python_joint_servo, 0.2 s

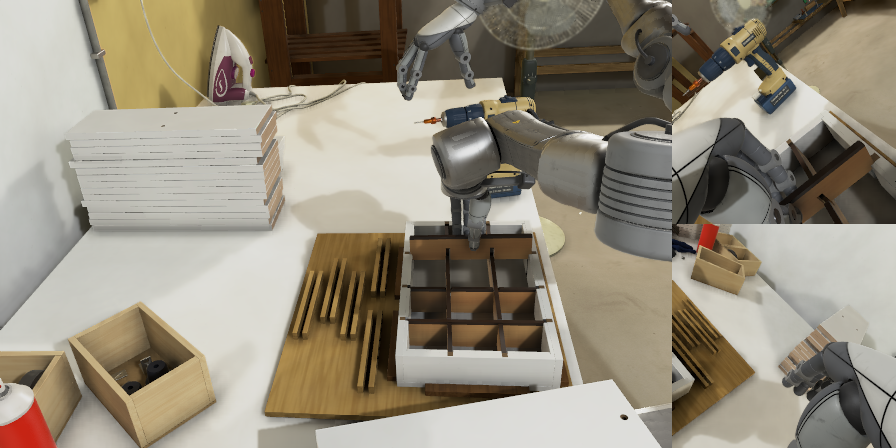R joints 26 117 -8 120 -78 61 -145, 463 -371 268, 0 0 -100, 100 0 0, 104, tips 9 -10 133, 25 112 135, 7 113 135, -11 113 131. L joints 98 37 -86 113 113 -41 -23, 482 -110 97, 0 0 -100, 33 94 0, 1, tips 17 -41 134, 25 -58 135, 6 -58 135, -11 -57 131. Torso joints 620. Base. Camera 789 760 676, -8 -86 -51, -99 15 -9
right.servo_j([0.450, 2.042, -0.146, 2.087, -1.369, 1.058, -2.532])
right.gripper.move(0.104)
right.move_thumb(0.009, -0.010, 0.133)
right.move_index(0.025, 0.112, 0.135)
right.move_middle(0.007, 0.113, 0.135)
right.move_ring(-0.011, 0.113, 0.131)
left.servo_j([1.711, 0.650, -1.500, 1.980, 1.965, -0.709, -0.405])
left.gripper.move(0.001)
left.move_thumb(0.017, -0.041, 0.134)
left.move_index(0.025, -0.058, 0.135)
left.move_middle(0.006, -0.058, 0.135)
left.move_ring(-0.011, -0.057, 0.131)
torso.move(0.620)
base.move(0.000, 0.000, 0.000)

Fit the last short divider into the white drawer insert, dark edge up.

right.servo_j([0.452, 2.043, -0.147, 2.087, -1.368, 1.058, -2.533])
left.servo_j([1.707, 0.647, -1.505, 1.980, 1.960, -0.706, -0.405])
left.gripper.move(0.000)
left.move_thumb(0.019, -0.074, 0.118)
left.move_index(0.021, -0.040, 0.127)
left.move_middle(0.006, -0.050, 0.131)
left.move_ring(-0.011, -0.053, 0.129)
